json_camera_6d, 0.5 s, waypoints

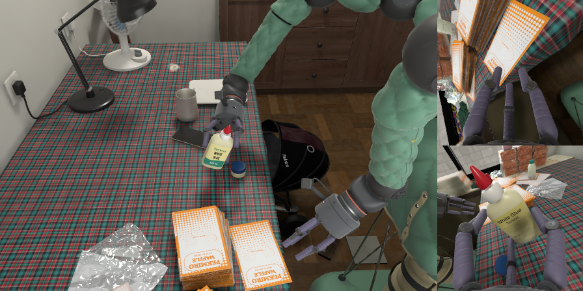R 10 12 929, -17 80 -58, -95 -30 -13, 81. L 170 226 801, -70 64 32, 17 -29 94, 35. Camera 722, -1 -77 -64
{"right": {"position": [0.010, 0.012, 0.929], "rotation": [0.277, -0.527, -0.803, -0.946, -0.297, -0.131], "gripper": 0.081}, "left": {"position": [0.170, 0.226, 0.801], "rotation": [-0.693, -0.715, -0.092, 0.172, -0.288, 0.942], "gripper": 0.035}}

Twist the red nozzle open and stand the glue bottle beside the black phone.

{"right": {"position": [0.010, 0.011, 0.930], "rotation": [0.278, -0.528, -0.803, -0.945, -0.298, -0.131], "gripper": 0.075}, "left": {"position": [0.151, 0.132, 0.762], "rotation": [-0.628, -0.610, 0.483, 0.481, 0.184, 0.857], "gripper": 0.043}}
